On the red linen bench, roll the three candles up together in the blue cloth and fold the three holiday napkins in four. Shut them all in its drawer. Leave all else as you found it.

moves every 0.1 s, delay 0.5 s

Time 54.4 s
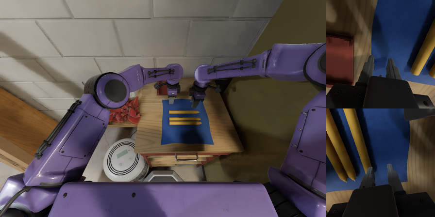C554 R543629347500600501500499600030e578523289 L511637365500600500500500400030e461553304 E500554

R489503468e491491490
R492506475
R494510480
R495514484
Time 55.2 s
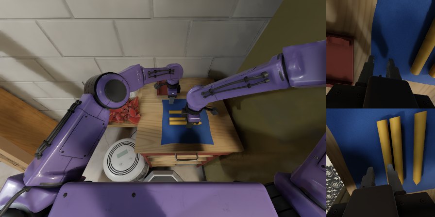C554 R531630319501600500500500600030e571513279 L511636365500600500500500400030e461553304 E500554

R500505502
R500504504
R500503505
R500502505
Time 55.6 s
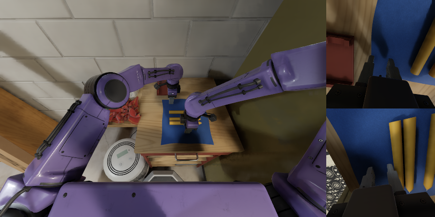C554 R530635314501600500500500600030e567513280 L511636365500600500500500400030e461553304 E500554

R500501505
R500501505
R500500506
R500500507
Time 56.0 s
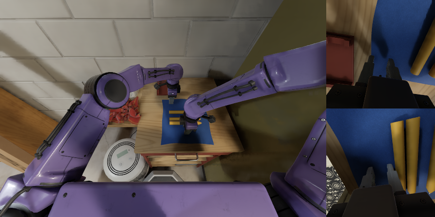C554 R530637314501600500500500600030e567514281 L511636365500600500500500400030e461553304 E500554

R500500508
R500500508
R500500508
R500500508
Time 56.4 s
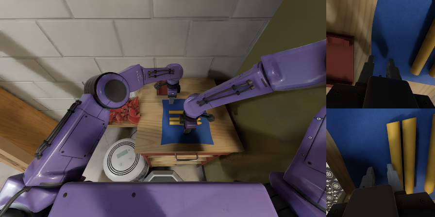C554 R530637316501600500500500600030e567515283 L511636365500600500500500400030e461553304 E500554

R500500508
R500500508
R500500507
R500499507
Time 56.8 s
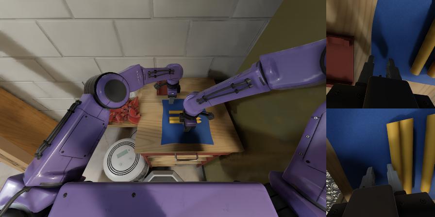C554 R530637318501600500500500600030e567516284 L511636365500600500500500400030e461553304 E500554

R500499507
R499500506
R499500504
R500500503
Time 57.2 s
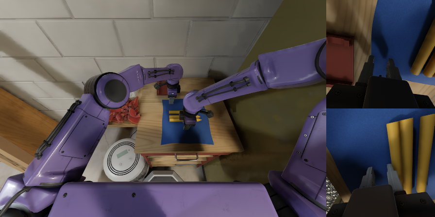C554 R530637321501600500500500600030e567517285 L511636365500600500500500400030e461553304 E500554

R500500502
hold
hold
hold
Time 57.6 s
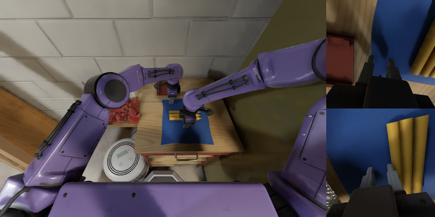C554 R530637323501600500500500600030e568518286 L511636365500600500500500400030e461553304 E500554

hold
R500499499
R501497498500500501500
R501495497
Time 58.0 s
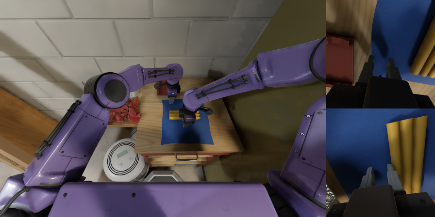C554 R530637324501600500500500600030e568518286 L511636365500600500500500400030e461553304 E500554

R502493497
R503488498
R504483499
R505480501
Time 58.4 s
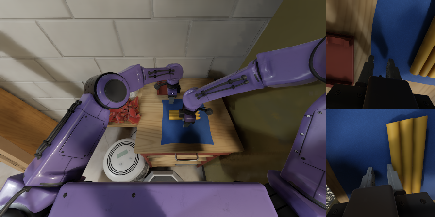C554 R530637324501600500500500600030e568518286 L511636365500600500500500400030e461553304 E500554

R506481504
R509486510
R511493517
R514498529
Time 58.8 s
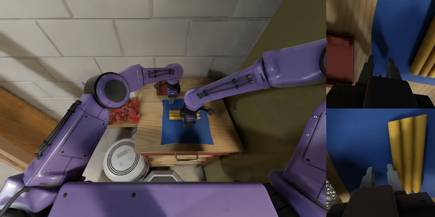C554 R530635323500600500500500600030e569517284 L511636365500600500500500400030e461553304 E500554

R517500539
R520501548
R521501553
R520501555
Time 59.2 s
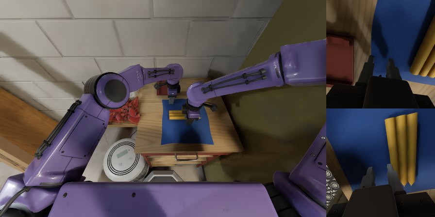C554 R533628325500600500500500600030e574515281 L511636365500600500500500400030e461553304 E500554

R519501553
R516501547
R513501540
R509504531
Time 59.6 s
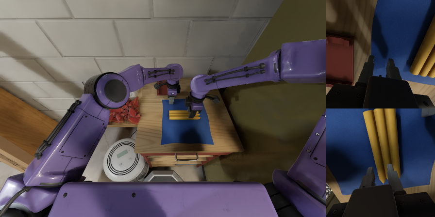C554 R538628336500600500500500600030e576519285 L511636365500600500500500400030e461552304 E500554

R506507523
R503511516
R502514512
R501515507 L500501500
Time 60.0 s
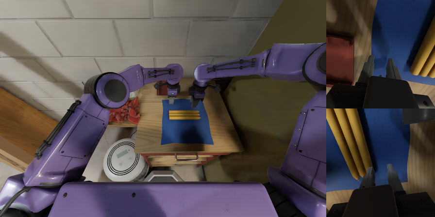C554 R544629354500600499500501600030e578527292 L511636365500600500500500400030e461552304 E500554

R500515503 L500502500
R500513501 L500503500
R500511500 L500503500
hold
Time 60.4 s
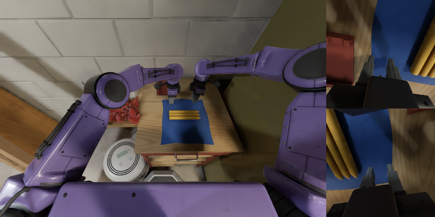C554 R547631363500600499500501600030e576534298 L511636365500600500500500400030e461553304 E500554

R500503500 L500501500500500501500
hold
L500500500
hold
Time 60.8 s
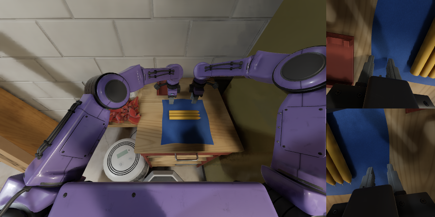C554 R547636365500600500500500600030e576536299 L511637365500600500500500400030e461553304 E500554

hold
hold
R500501500 L500501500
R500502500 L500502500
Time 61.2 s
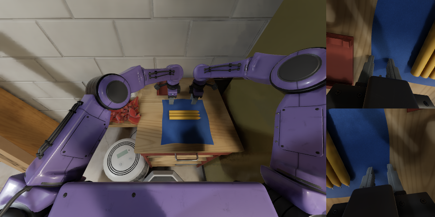C554 R547637365500600500500500600030e576537300 L511638365500600500500500400030e462554304 E500554

R500503500 L500503500
R500504500 L500504500
hold
R500503499500500500495 L500503499500500500495
R500503498 L500503498
R500503497500500500495 L500503497500500500495
